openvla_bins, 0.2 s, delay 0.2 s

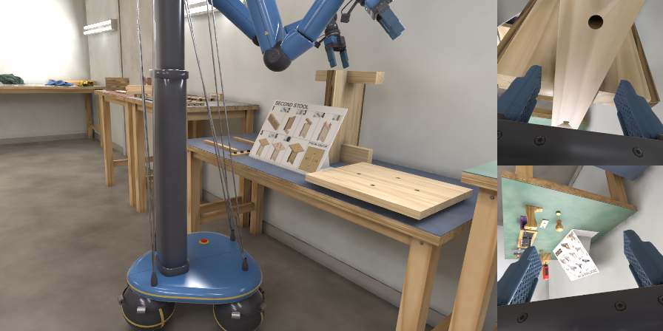R 433 -392 1037, 60 80 -1, 29 -21 93, 94. L 412 -458 1605, 21 98 -4, 76 -14 63, 84. Base. Camera 1089, 4 -97 -26

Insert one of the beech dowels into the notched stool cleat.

128 128 128 128 128 128 255 119 115 156 112 83 124 227 128 128 128
